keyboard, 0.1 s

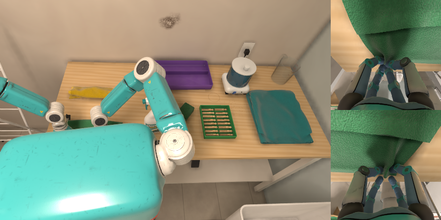R -226 976 419, 0 97 -25, 73 -17 -67, 21, tips 0 -17 122, 18 0 122, 0 17 123, -18 0 123. L -402 969 423, 1 97 -26, 69 18 70, 0, tips 0 7 117, 12 0 124, 0 -6 125, 0 0 126. Base. Camera 992, 6 83 56, 100 -7 0

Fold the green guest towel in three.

R> a1 f1 w2 x7 thumb 0 2 0 index -1 0 1 middle 0 -1 0 ring 1 0 0
